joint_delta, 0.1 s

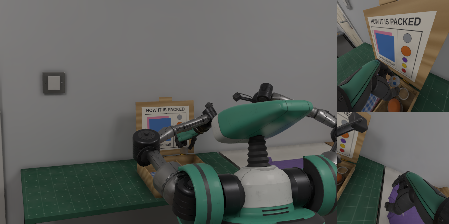R joints 152 57 -96 114 -95 95 -109, 542 -206 991, 1 1 -100, 96 -29 1, 31, tips 15 15 124, 15 78 125, 6 43 74, -10 40 66, -22 39 60. L joints 121 16 -84 87 55 -107 132, 657 18 896, 35 -20 -92, -48 -88 0, 18, tips 15 -24 124, 15 -69 125, 7 -45 62, -10 -42 56, -22 -42 52. Torso joints 76. Base. Camera -776 644 1502, 90 -34 -28, -33 -94 8

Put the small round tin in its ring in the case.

R500499500500500500501499t500500500i500500500m500500500r500500499l500501499 L520459455463525519540485t501486497i502513497m500500501r500500500l500500500 B500500500
